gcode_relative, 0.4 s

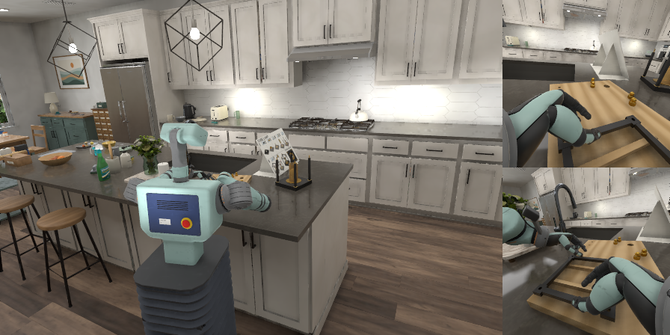R 567 115 71, 1 77 -64, 100 -1 0, 12, tips 13 22 104, 13 56 105, 5 37 62. L 714 177 68, -1 -77 -64, -100 1 0, 12, tips 13 -22 105, 13 -57 105, 5 -36 63. Base. Camera -1109 -623 786, 92 25 -31, 25 -97 -6

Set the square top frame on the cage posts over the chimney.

T1 G91 G1 X-0.2 Y8.7 Z-7.7 A0.0 B0.0 C0.0 S12.3
T2 G91 G1 X-0.2 Y-9.1 Z-6.1 A0.0 B0.0 C0.0 S11.5
